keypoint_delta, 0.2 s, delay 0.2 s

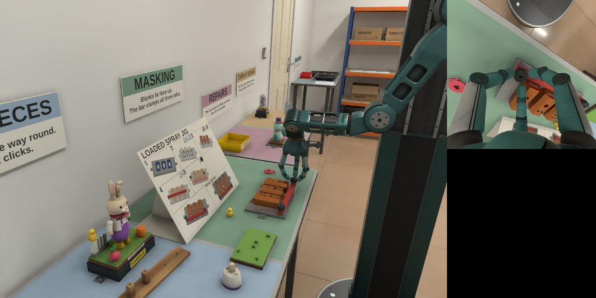R 274 542 1135, 2 100 -7, -37 -6 -93, 30, tips 0 -24 152, 20 12 153, -20 12 152. Base. Camera 601, 0 36 93, 100 0 0

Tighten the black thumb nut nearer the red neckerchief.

R501503498455500500543500507t500500500i500500500m500500500 B500500500
